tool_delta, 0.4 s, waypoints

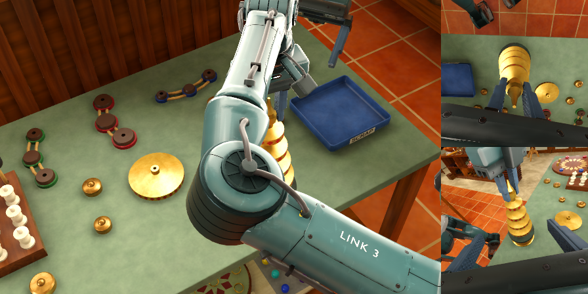R 113 604 719, -37 50 -78, -90 0 43, 110. L 49 628 587, 1 100 0, -95 0 -31, 27. Base. Camera 891, -4 77 64, 100 5 0

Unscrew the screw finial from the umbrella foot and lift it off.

R500500500499499500500 L499500501500500396473 B500500500
